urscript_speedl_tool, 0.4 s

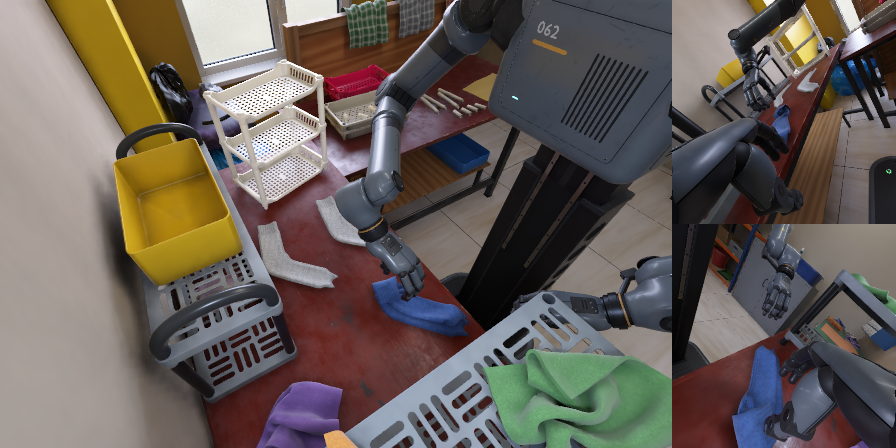R 127 653 404, 7 100 -6, 71 -10 -70, 57, tips 17 10 124, 27 84 124, 6 84 124, -16 84 121. L 408 686 317, -24 97 6, 93 25 -26, 52, tips 17 -12 124, 27 -81 124, 6 -81 124, -16 -82 121. Base. Camera 743, -2 75 66, 100 3 0

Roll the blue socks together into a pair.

speedl(in_tool([0.004, -0.032, 0.011, -0.66, 0.03, -0.15]), a=5) # right
rq_move(102) # right
set_thumb([0.000, 0.000, 0.000]) # right
set_index([0.000, 0.000, 0.000]) # right
set_middle([0.000, 0.000, 0.000]) # right
set_ring([0.000, 0.000, 0.000]) # right
speedl(in_tool([0.000, 0.000, 0.000, 0.00, 0.00, 0.00]), a=5) # left
rq_move(116) # left
set_thumb([0.000, 0.000, 0.000]) # left
set_index([0.000, 0.000, 0.000]) # left
set_middle([0.000, 0.000, 0.000]) # left
set_ring([0.000, 0.000, 0.000]) # left
set_base([0.000, 0.000, 0.000])
